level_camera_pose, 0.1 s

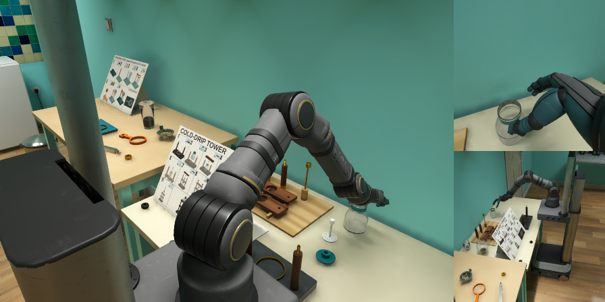R 416 579 827, 3 77 64, 100 0 -5, 68, tips 13 -1 105, 18 80 106, 3 80 105. Base. Camera 708, -1 44 90, 100 1 0
R604645457503577564600500495068t500500500i500500500m500500500 B500500500

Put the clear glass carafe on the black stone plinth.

R604650461503576564600500495068i500501500
